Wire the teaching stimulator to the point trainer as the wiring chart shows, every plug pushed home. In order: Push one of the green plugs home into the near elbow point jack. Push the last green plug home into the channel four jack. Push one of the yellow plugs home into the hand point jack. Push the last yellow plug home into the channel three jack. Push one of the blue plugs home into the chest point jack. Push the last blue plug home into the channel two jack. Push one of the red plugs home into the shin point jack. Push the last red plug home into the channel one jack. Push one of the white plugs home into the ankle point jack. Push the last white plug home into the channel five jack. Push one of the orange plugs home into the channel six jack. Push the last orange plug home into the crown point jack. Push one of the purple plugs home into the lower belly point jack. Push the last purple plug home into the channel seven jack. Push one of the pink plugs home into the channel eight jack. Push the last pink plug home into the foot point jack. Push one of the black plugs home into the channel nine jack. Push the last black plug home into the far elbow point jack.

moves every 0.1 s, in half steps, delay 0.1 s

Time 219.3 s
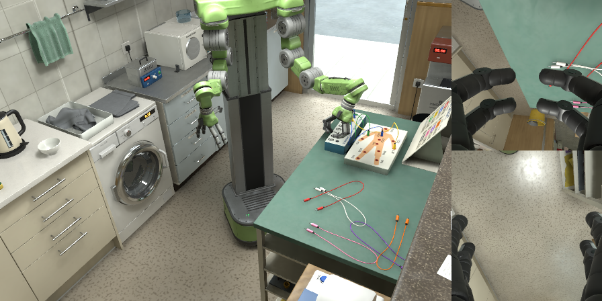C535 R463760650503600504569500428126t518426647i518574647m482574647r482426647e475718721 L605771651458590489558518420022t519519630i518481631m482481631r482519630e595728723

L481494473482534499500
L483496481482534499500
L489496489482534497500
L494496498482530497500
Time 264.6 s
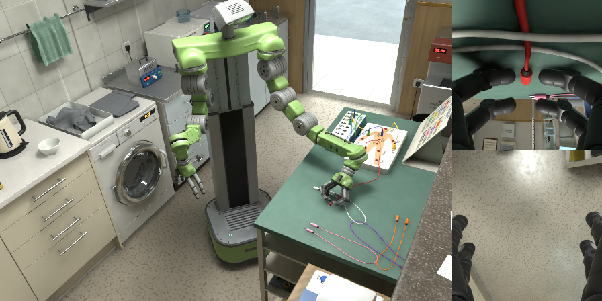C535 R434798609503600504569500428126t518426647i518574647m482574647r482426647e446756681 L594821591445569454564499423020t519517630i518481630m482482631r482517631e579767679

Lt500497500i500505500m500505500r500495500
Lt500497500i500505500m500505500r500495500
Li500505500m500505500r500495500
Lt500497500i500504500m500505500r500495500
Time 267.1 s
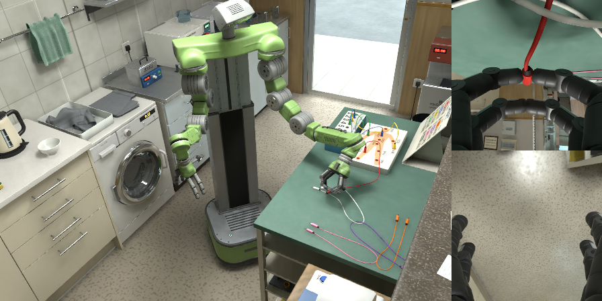C535 R434798609503600504569501428126t518426647i518574647m482574647r482426647e446756681 L587805601445570453564499423006t519511630i518489630m482494630r482505630e572771689

L444470585t500492495i500512493m500511493r500489493
L440474587t500491495i500514492m500512492r500488492
L442480585t500490494i500515491m500514491r500487491
L450492572
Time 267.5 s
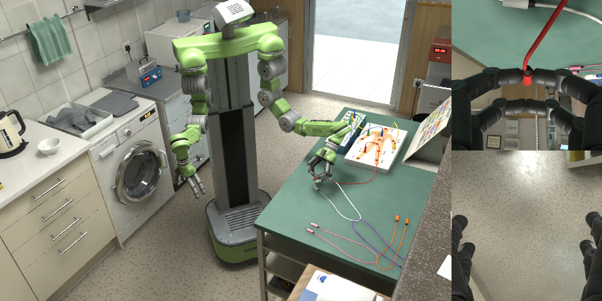C535 R434798609503600504569500428126t518426647i518574647m482574647r482426647e446756680 L576799617446570453564498423006t519511630i518489630m482494630r482505630e559775705

L461502556
L478504531
L494502510
Lt500492495i500513492m500511493r500489493
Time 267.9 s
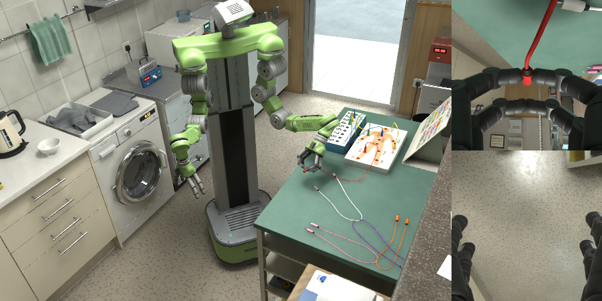C535 R434798609503600504569500428126t518426647i518574647m482574647r482426647e446756680 L570799627445569453564499423006t519511630i518489631m482494630r482505630e554776711

Lt500495497i500509495m500507496r500493496
Lt500496498i500507496m500506497r500494497
hold
hold
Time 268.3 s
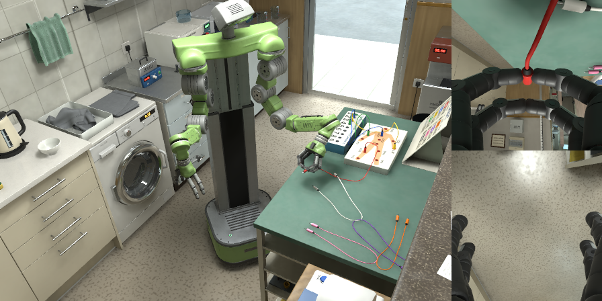C535 R434798609503600504569500428126t518426647i518574647m482574647r482426647e446756680 L570799627445569454564499423006t519511631i518489631m482494630r482505630e554776710

hold
hold
hold
hold
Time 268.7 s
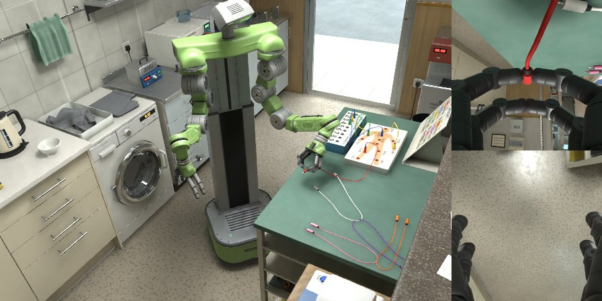C535 R434798609503600504569500428126t518426647i518574647m482574647r482426647e446756680 L570799627445569454564500423006t519511631i518489631m482494630r482505630e554776710

hold
hold
hold
hold
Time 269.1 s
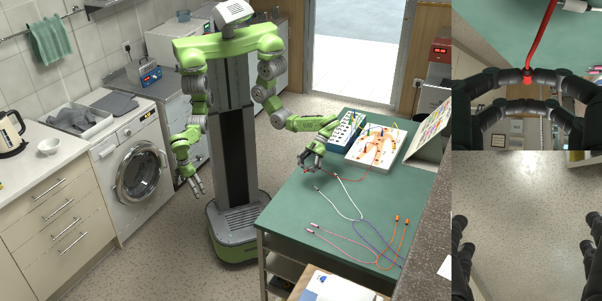C535 R434798609503600504569500428126t518426647i518574647m482574647r482426647e446756680 L570799627445569454564500423006t519511631i518489631m482494630r482505630e554776710

hold
hold
hold
hold
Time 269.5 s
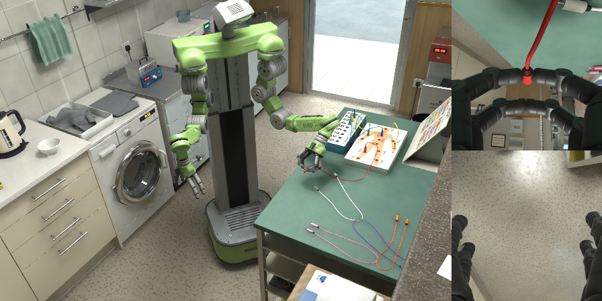C535 R434798609503600504569500428126t518426647i518574647m482574647r482426647e446756680 L570799627445569454564500423006t519511631i518489631m482494630r482505630e554776710

hold
R500494502 L500494502
R500482502e500484500 L500482502e500484500
R500466502e500468498 L498466502e500470500
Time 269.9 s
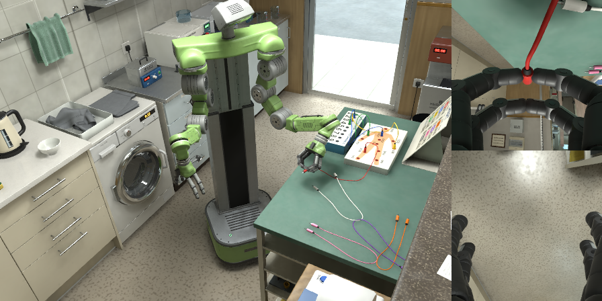C535 R434797609503600504569501428126t518426647i518574647m482574647r482426647e446754680 L570798627445569454564500423006t519511631i518489631m482494630r482505630e554774710

R500454502e500456498 L498454502e502460498
R500452502e500454498 L500452502e502458498
R500454502e500456498 L500454502e502456498
R500454502e500456498 L500454502e502456498
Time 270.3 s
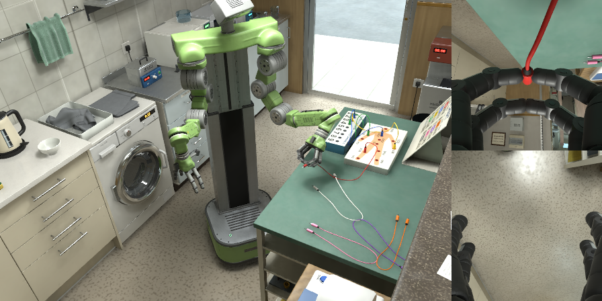C535 R434787609503600503569500428126t518426647i518574647m482574647r482426647e446744680 L570789627445569454564500423006t519511631i518489631m482494630r482505630e554765710

R498456502e500456498 L500456502e500456500
R498456502e500456500 L500456502e500456500
R500458502e500458500 L500458502e500456500
R500466502e500464500 L500464502e500460500
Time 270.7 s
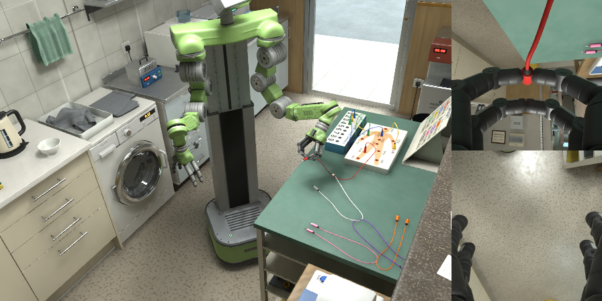C535 R434777609503600503569500428126t518426647i518574647m482574647r482426647e446735680 L570779627445569454564500423006t519511631i518489631m482494630r482505630e554755710

R500480502e500478500 L500480502e500474500
hold
L498498502
hold
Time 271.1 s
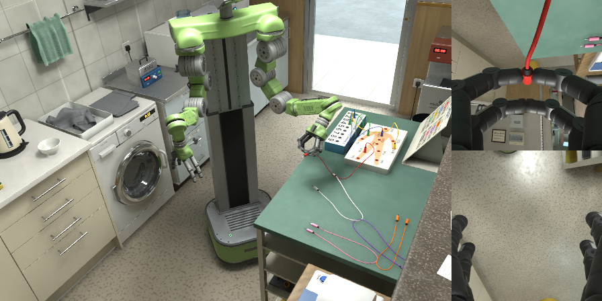C535 R434774609503600504569500428126t518426647i518574647m482574647r482426647e446732680 L570776627445569454563500423006t519511631i518489631m482494630r482505630e554752710

hold
hold
B498501500
B491505500
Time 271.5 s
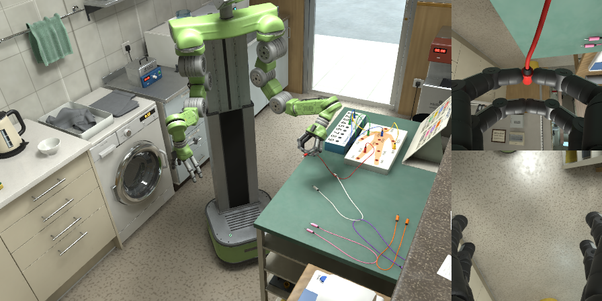C535 R434774609503600504569500428126t518426647i518574647m482574647r482426647e446732681 L570775627445569454564500423006t519511631i518489631m482494630r482505630e554752711

B480512500
B468520500
B459525500
B453529500
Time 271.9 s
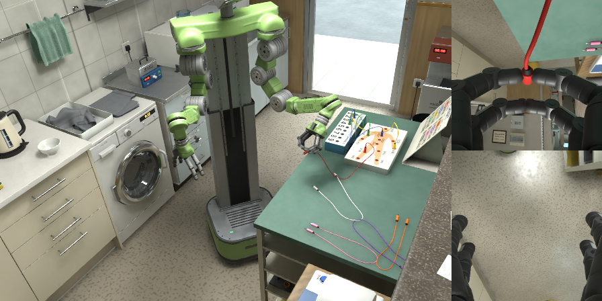C535 R437774620503600504569501428126t518426647i518574647m482574647r482426647e450732696 L572776638445570454563500423006t519511631i518489631m482494630r482505630e558752725

B449531501
Li501507496 B449531501
Li501507496 B453528500
Li501507496 B459525500
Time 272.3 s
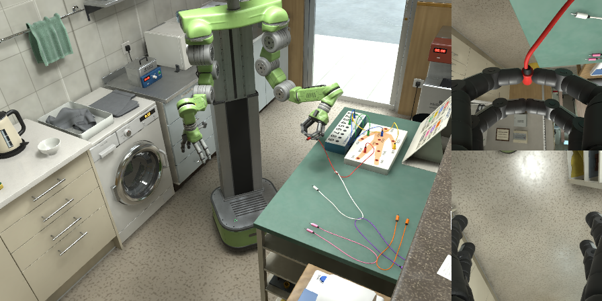C535 R446773647503600503570500428126t518426647i518574647m482574647r482426647e458732720 L581775665445569454564499423006t519511631i518489631m482494630r482505630e566752750

Li501507496 B467520500
Li501507496 B478513500
Li501507496 B490506500
Li501507496
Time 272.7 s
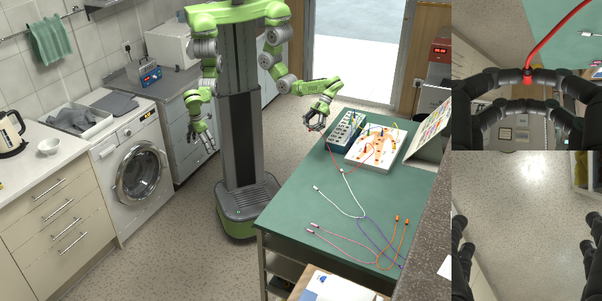C535 R450773662503600503570500428126t518426647i518574647m482574647r482426647e461732731 L585775679445569453564499423006t519511631i518489631m482494630r482505630e569752762

Li501507496
Li502507496
Li502507496
Li502507496
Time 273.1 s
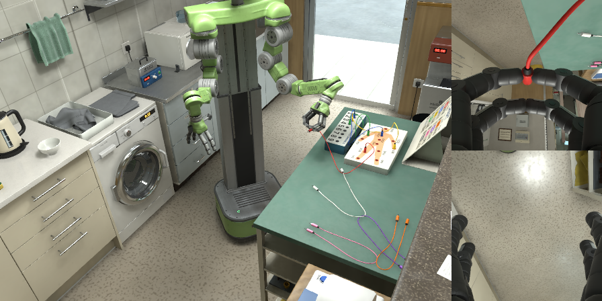C535 R449774659503600504570501428126t518426647i518574647m482574647r482426647e461732731 L584776677445570454564500423006t519511631i518489631m482494630r482505630e569752761

Li502507496
Li502507496
Li502507496
Li502507496
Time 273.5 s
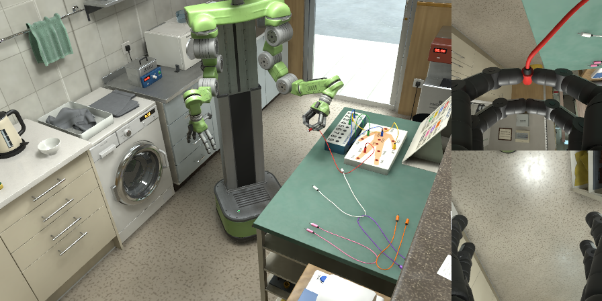C535 R449774660503600503570500428126t518426647i518574647m482574647r482426647e461732731 L585775678445569454564499423006t519511631i518489631m482494630r482505630e569752761

Li502507496
L502494502502498502500i502507496
L508480502506490504500i502507496
L516470499512482509500i502507496
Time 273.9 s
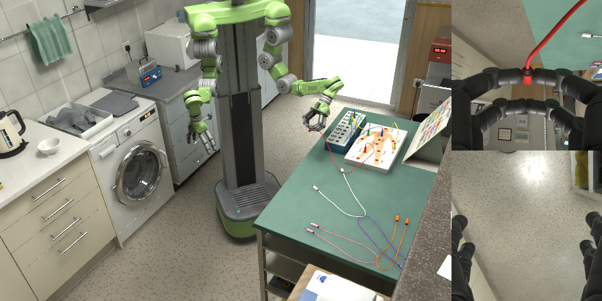C535 R449774660503600504570500428126t518426647i518574647m482574647r482426647e461732731 L585775678445569454565501424006t519511631i518489631m482494630r482505630e569751761

L520472499517478513500i502507496
L524474501519474515500i502507496
L526476503519472515500i502507496
L528478507519472515500t499495497i502507496
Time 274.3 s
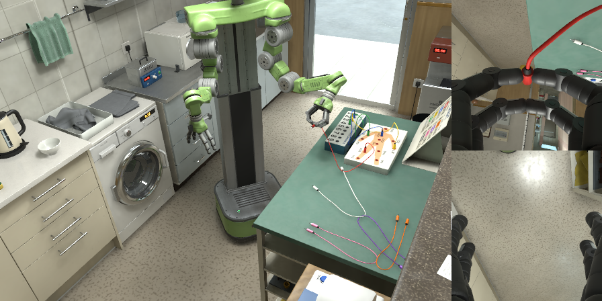C535 R449774660503600504570500428126t518426647i518574647m482574647r482426647e461732731 L590769677446570453577517438006t519511631i518489631m482494630r482505630e572747759

L531480512519474515500i502507496
L535480516519474517500i502507496
L537484518519472517500i502507496
L537486520517472515500i502507496
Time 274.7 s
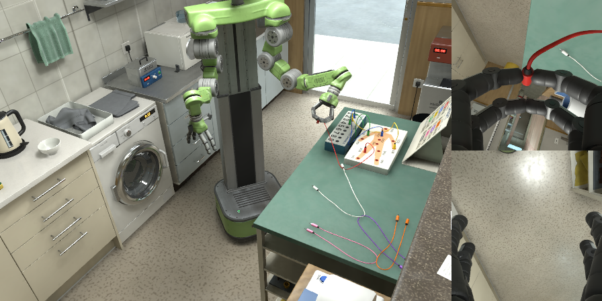C535 R449774660503600504570500428126t518426647i518574647m482574647r482426647e461732731 L597764680447570453584535459006t518511631i518489631m482494630r482505630e575742758

L541488522517472515500i502507496
L541490524519472515500i502507496
L543492528519472515500i502507496
L545492530519472517500i502507496
